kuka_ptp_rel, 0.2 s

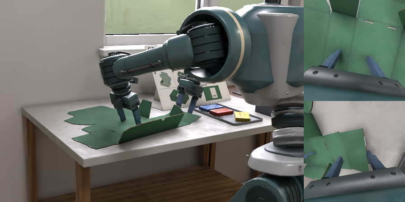R joints 66 47 -79 79 96 -70 25, 517 -225 30, -1 38 -92, 2 -92 -38, 71. L joints 71 11 -85 53 90 -67 -51, 573 10 17, 1 -34 -94, -100 -1 0, 79. Torso joints 329. Base. Camera -579 1004 465, 70 -67 -23, -69 -73 3

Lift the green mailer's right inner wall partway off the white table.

R: PTP_REL {A1 -1.38, A2 1.46, A3 3.46, A4 -0.43, A5 5.92, A6 0.05, A7 -3.97}
R: GRIP(70.2)
L: PTP_REL {A1 -0.01, A2 0.00, A3 0.01, A4 -0.04, A5 0.02, A6 0.00, A7 -0.06}
L: GRIP(80.0)
